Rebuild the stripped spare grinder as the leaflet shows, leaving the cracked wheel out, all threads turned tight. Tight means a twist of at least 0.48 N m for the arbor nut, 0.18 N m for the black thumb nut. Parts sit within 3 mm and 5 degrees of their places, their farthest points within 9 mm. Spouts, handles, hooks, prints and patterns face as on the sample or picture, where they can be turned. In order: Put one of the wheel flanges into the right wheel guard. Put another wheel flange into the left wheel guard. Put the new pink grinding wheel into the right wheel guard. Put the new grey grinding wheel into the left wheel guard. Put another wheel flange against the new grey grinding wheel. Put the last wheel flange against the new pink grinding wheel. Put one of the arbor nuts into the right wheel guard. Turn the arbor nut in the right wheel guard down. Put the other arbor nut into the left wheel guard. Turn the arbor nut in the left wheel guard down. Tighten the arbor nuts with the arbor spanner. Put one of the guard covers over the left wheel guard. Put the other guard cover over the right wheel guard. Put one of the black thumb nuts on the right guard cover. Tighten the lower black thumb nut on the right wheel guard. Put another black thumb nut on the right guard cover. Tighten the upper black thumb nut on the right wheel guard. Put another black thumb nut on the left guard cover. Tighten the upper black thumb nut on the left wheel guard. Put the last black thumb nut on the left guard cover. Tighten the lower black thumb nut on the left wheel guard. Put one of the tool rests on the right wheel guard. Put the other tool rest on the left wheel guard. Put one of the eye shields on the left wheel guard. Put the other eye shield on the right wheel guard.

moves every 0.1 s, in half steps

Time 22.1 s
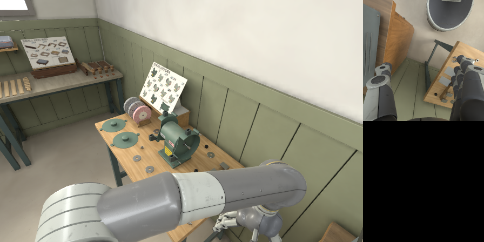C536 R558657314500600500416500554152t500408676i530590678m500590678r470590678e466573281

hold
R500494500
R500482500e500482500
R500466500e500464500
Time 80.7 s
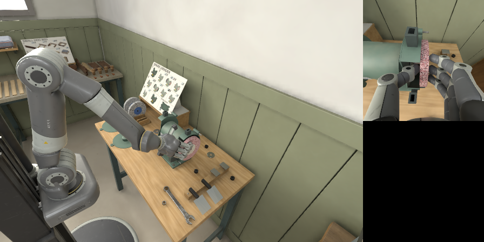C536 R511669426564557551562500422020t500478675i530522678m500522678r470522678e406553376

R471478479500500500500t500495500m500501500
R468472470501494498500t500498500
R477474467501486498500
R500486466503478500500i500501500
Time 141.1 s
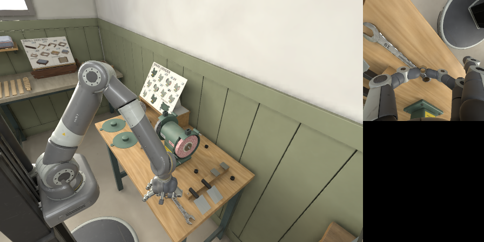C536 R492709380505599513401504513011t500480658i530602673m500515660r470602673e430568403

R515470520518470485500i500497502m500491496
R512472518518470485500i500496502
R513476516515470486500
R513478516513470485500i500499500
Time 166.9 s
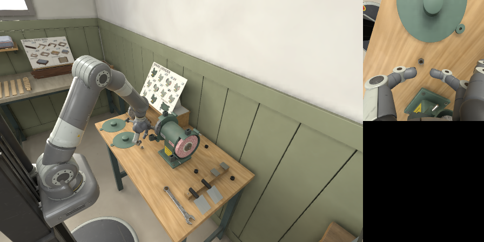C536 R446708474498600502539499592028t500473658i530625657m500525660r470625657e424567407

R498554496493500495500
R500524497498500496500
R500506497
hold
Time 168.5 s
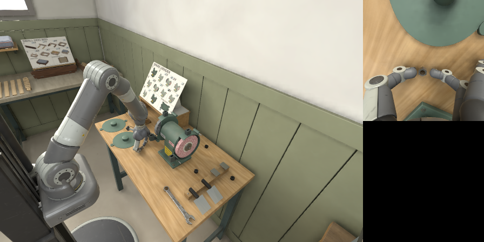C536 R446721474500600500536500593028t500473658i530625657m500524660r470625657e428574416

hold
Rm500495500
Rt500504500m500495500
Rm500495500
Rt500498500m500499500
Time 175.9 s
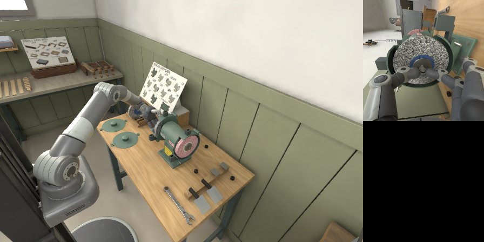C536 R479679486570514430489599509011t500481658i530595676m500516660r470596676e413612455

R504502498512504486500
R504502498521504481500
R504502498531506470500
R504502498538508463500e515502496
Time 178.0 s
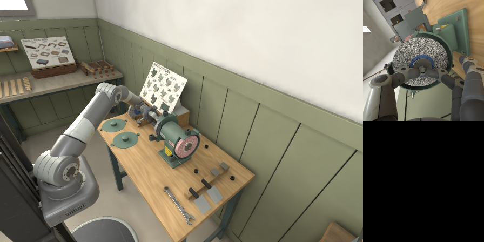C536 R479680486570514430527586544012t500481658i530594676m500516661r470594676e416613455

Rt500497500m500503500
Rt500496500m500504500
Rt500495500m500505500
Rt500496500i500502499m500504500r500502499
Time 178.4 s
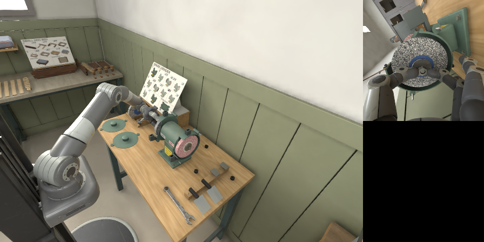C536 R480680486570514430527586544020t500477658i530594676m500520661r470595676e416613455

Rt500498500i500506498m500503500r500506497
Ri500515492r500516491
Rt500501500i500517491r500520488
Ri500516490r500520488
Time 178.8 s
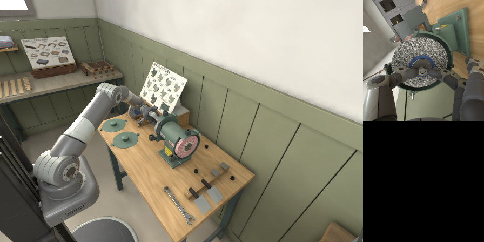C536 R479680486570514430527586544023t500476658i530609669m500522661r470611667e416613455

Ri500515489r500515489
R501500498499500502500i500512490r500510492
R503500500491502506500i500509493
R504498501481504509500i500506496
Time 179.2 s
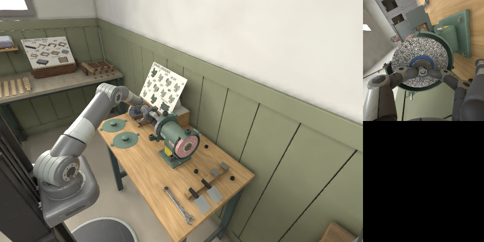C536 R480680485569513429525589539022t500476658i530623658m500522661r470623658e416614455

R504500501478504511500r500502499
R504500501475502514500
R506500502477502515500
R506502502479504512500i500502498
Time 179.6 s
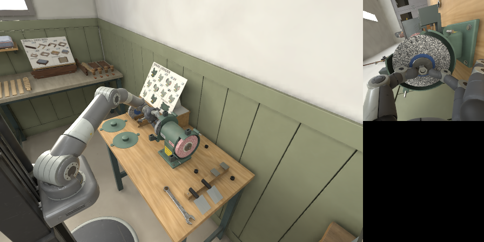C536 R481680486566507425515596522022t500476658i530623659m500522661r470625657e412619458

R511508505488502506500
R509514504
R489516488t500501500
R472512473
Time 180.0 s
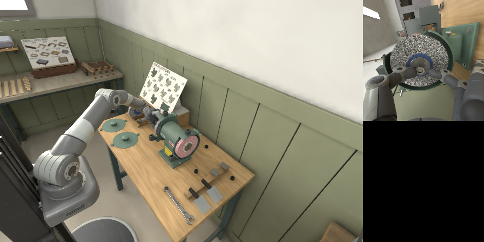C536 R480682485566505425514597519026t500473659i530623659m500522661r470625657e411623460

R473492476e500466490
R492472490t500505499
R517472510t500502499
R530486524
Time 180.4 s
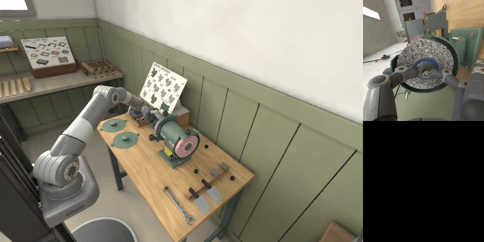C536 R480678484566506425513597519025t500477658i530623659m500526662r470625657e411618458

R528510522m500497499
R511530505t500499500m500495498
R485528487m500498499
R468514475
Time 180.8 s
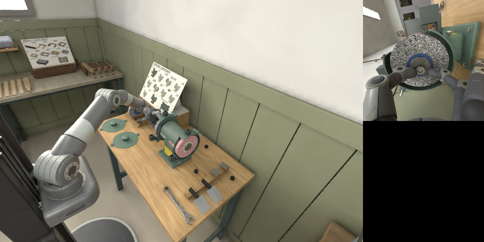C536 R480681485566505425514597519025t500473659i530623659m500521660r470625657e411623459

R471494475t500503500
R490472490t500504499e499470492
R515470510e504494498
R531488522t500501500e507524507
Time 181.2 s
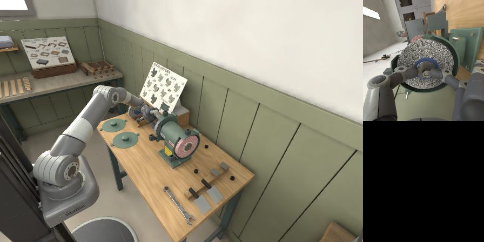C536 R480678484566506425513597519026t500476658i530623659m500526661r470624657e411618458

R529512521e508538510
R511530505m500496499e506532509
R485528487e502504501
R468514475e496476495
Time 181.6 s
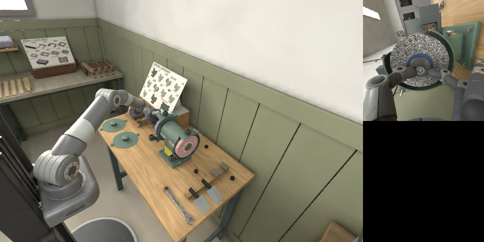C536 R480681485566505425514597519025t500472659i530623659m500521660r470624657e412622459

R471494475e496466492
R490472490t500505498e494468491
R514472512t500502499e498496499
R530486524e504524508
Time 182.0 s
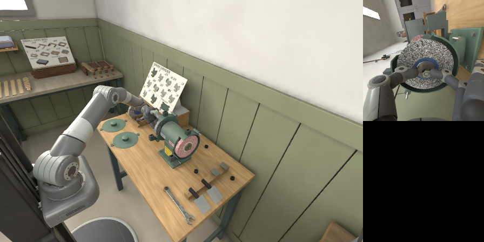C536 R480678485566506425513597519025t500477658i530623659m500525662r470624657e411618458

R529510521e508536510
R511530505m500496498e506532509
R483530486m500499499e502504501
R468514475e496476495
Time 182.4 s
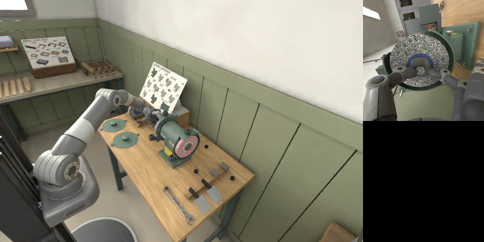C536 R480681485566505425514597519025t500473659i530623659m500521660r470624657e412622459

R471494475e493466493
R490472490e496470492
R514472512
R530486524
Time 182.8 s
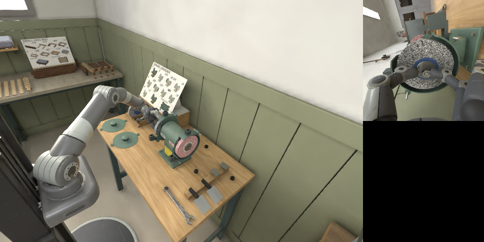C536 R480678484566506425513597519025t500476658i530623659m500525661r470624657e411618458

R529510521
R511530505m500496499
R485530487
R468514475m500499500
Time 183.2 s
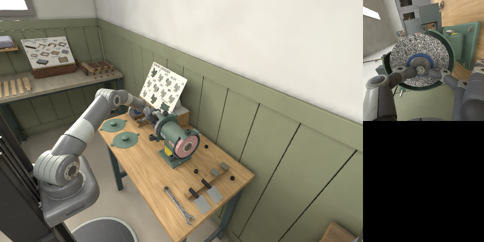C536 R481681485566505425514597519025t500473659i530623659m500521660r470624657e412622459

R470494476
R490472490m500501500
R515472510e503496500
R530486524e511524505
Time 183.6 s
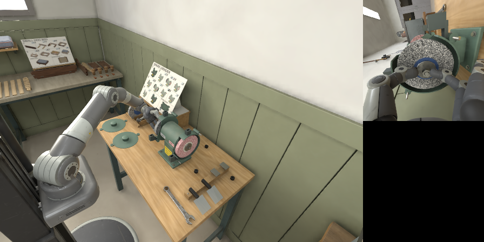C536 R480677485566506425513597519026t500476658i530623659m500525661r470624657e411618458

R529512521m500497499
R512530504m500496499
R485528487m500498500
R468514475m500499500
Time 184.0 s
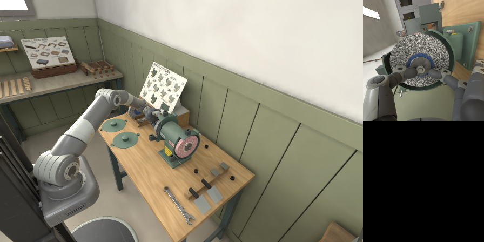C536 R481681485566505425514597519025t500473659i530623659m500521660r470624657e412622459

R471494475
R490472490
R514472512
R530486524
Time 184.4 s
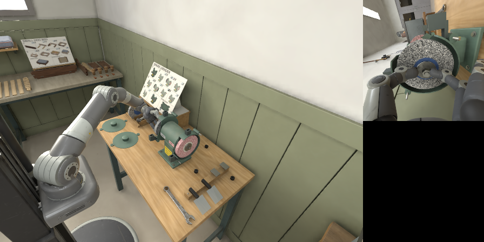C536 R480678484566506425513597519025t500476658i530623659m500525661r470624657e410618458

R529502521
R514514508m500496499
hold
R500504500m500499500
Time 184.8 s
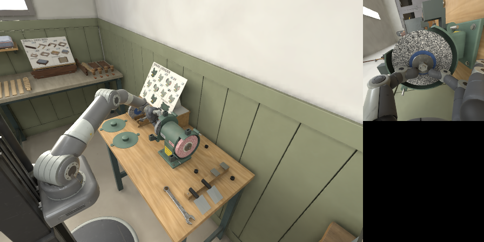C536 R483679486566505425514597519021t500477658i530623659m500521660r470624657e411622459

hold
Rm500501500
hold
R502508501
R498516496e509508501
R482516485e505490496
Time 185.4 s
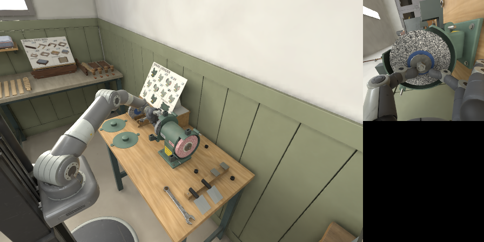C536 R483680487566505425514597519023t500475658i530623659m500522660r470624657e412623459

R468512473e497474493
R471492475e495468494
R491472491t500504499e496470492
R516470512t500501500
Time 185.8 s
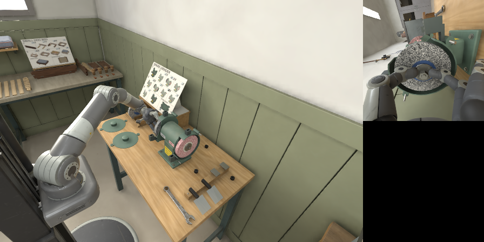C536 R478679483566505425514597519023t500476658i530623659m500522660r470624657e411617458

R530488524
R528512520m500496499
R511530505m500495499
R485528487m500498500
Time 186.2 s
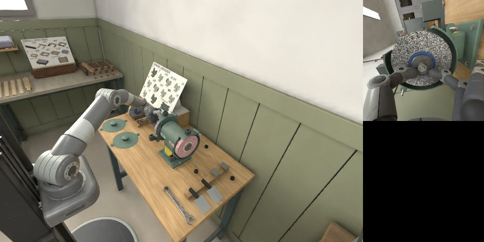C536 R483680486565505425514597519023t500476658i530623659m500522660r470624657e412623459

R468512475
R473492476499500502500t500503499
R491472491t500504498
R515472510t500502499
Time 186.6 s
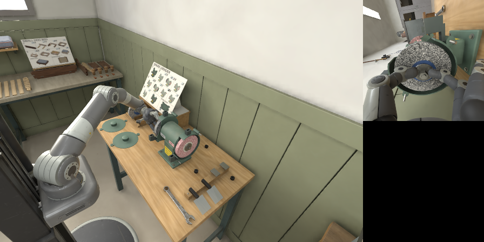C536 R478679482566505425513597518022t500476658i530623659m500521660r470624657e410617458

R530486524e511524505
R529510521
R512530504m500496498
R485530487
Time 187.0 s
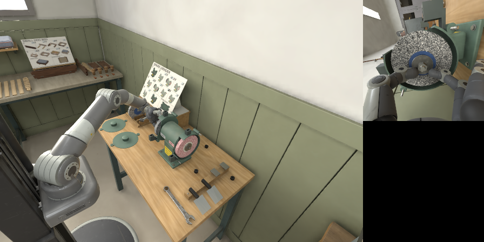C536 R483680486565505424513597518022t500476658i530623659m500522660r470624657e412623459

R467512477
R472492478m500501500
R491472491
R515472510
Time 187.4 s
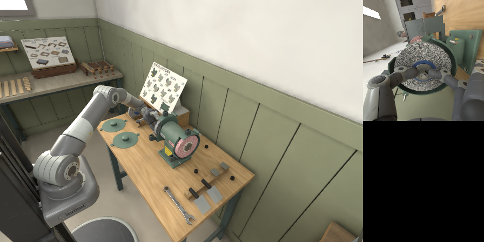C536 R478679482566505425513597518022t500476658i530623659m500522660r470624657e411617458

R531488522
R531512519m500496499
R511530505m500495499
R485528487m500498500e507504500
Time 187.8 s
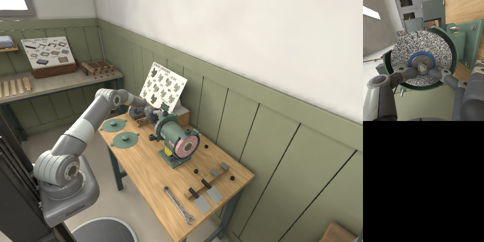C536 R483680486565505424513597518023t500476658i530623659m500522660r470624657e412623460

R468512475e503476492
R473492476
R490472490
R514472512
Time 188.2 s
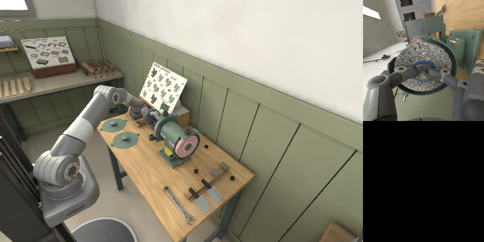C536 R479679482566505425513597518022t500476658i530623659m500522660r470624657e411617458

R530488524
R529510521
R511530505m500496498
R485528487m500499499
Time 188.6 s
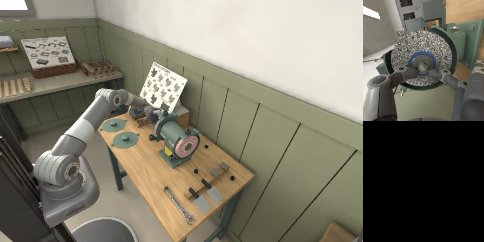C536 R483680486565505424514597518023t500476658i530623659m500522660r470624657e412623459

R468514475t500501500
R471492475t500503499e500464490
R490472490t500504499
R516472512t500502499
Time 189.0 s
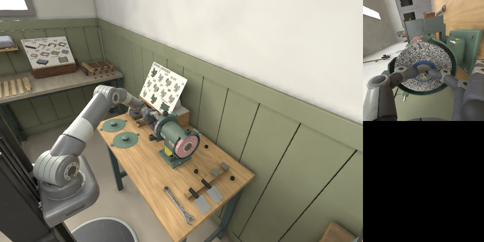C536 R479679482566505425513597518022t500476658i530623659m500522660r470624657e411617458

R530488524
R529510521t500500499
R512530504t500499500m500496499
R485528487m500499500
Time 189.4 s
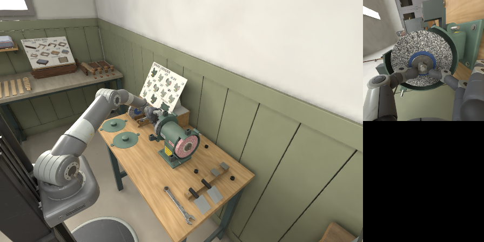C536 R483680486565505425514597518023t500475658i530623659m500522660r470624657e412623459

R468514475t500501500
R470492476
R490472490t500504499e500470490
R515470510
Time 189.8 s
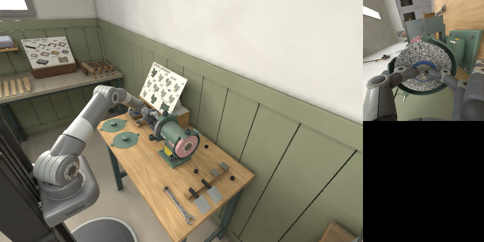C536 R479679482566505425513597518023t500476658i530623659m500522660r470624657e411617458

R531488522t500501500
R529510521
R511530505m500496499
R485528487m500499500
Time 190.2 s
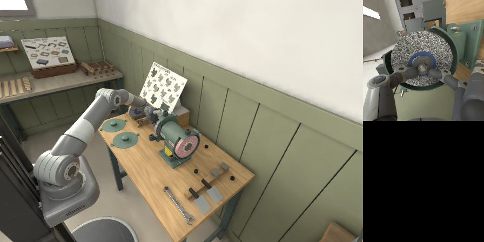C536 R483680486565505425513597518023t500476658i530623659m500522660r470624657e412623459

R468514475
R471492475
R491472491
R516472512t500502499
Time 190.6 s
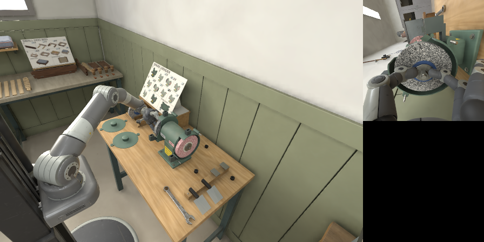C536 R479679482566505425513597518023t500476658i530623658m500522660r470624657e410617458

R527486521t500501500e509520504
R514504515
R493518500m500496499
R486514500m500498499
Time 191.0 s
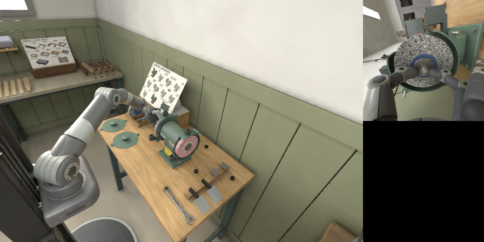C536 R481679485565505425513597518022t500477658i530623658m500522660r470624657e411620459

hold
hold
hold
R489500512t500495499m500505500
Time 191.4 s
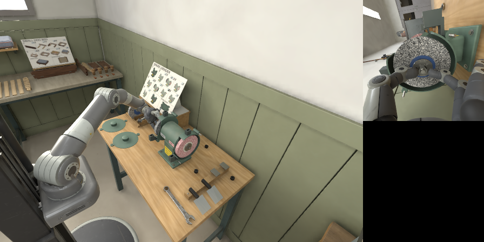C536 R480680485566505425513597518021t500477658i530623658m500521660r470624657e411621459

R476498524503500500500t500494499m500506500
R449488520510502497500t500494500
R431474505519502494500e456456496
R420464485529504491500e457424482
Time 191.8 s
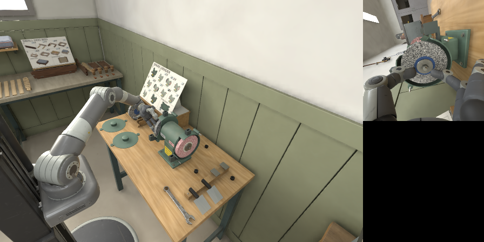C536 R470677489565509425516595526032t500471658i530623658m500527660r470624657e404618460

R417460468534508490500m500501500e473406466
R422460462536510491500
R428462464534512490500
R432464464532514489500
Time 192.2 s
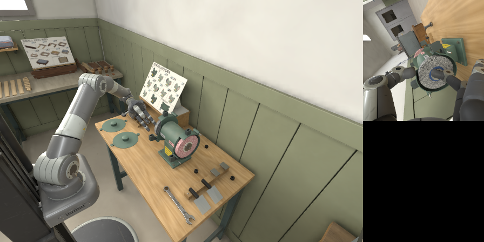C536 R453669481562524426525584548034t500470658i530623658m500527660r470624657e400598451

R436466462532516489500
R444466458532518489500
R453464452532520489500
R464466447531522487500e525440440
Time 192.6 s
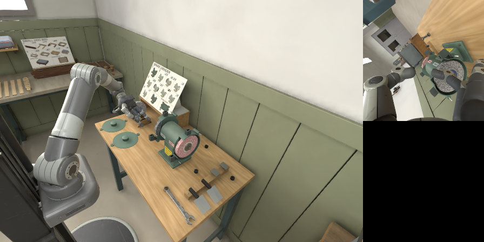C536 R441663474558535426537569562034t500470658i530623658m500528660r470624657e401583440

R475468441530522489500
R491472437528524488500
R499474436528524488500
R509478438528524488500
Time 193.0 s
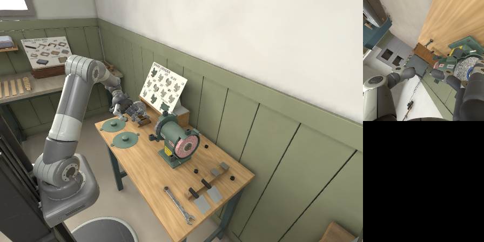C536 R436656459549548427555547569034t500470658i530623658m500528660r470624657e406571425

R521480439526526487500
R529484442524526487500
R532486444524526487500
R535488447525526486500
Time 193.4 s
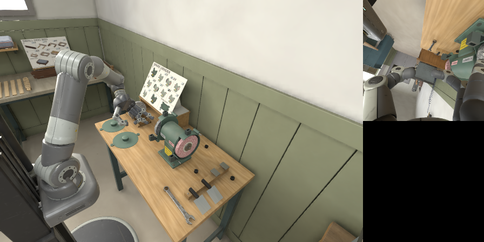C536 R441653447542557429570530565034t500470658i530623658m500528660r470624657e408562410

R537490448525526486500
R540492450524526487500
R542494451521526488500
R542498451522528486500
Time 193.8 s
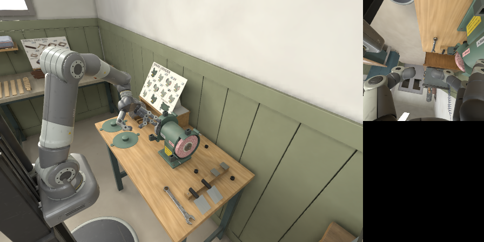C536 R450651435533566433586509551034t500470658i530623658m500528660r470624657e406557397

R541502453522528486500
R541504453520528485500
R542506454519528487500
R542510454519528487500
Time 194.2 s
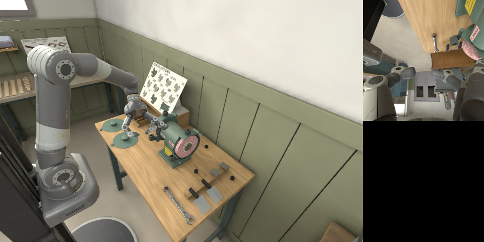C536 R459652424526573437595492531034t500470658i530623658m500528660r470624657e404554389

R542514454520528485500
R541518456519528487500
R543520457519528487500
R544524458519530487500
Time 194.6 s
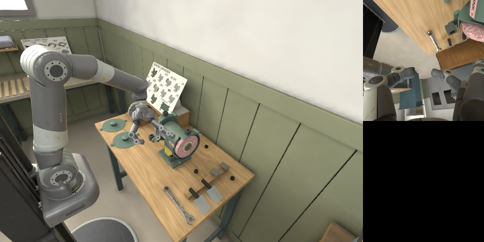C536 R468656415521580443598479507034t500470658i530623658m500528660r470624657e403553384

R543526457519530487500
R543528460519528487500
R542532461518528485500
R542536461518530485500
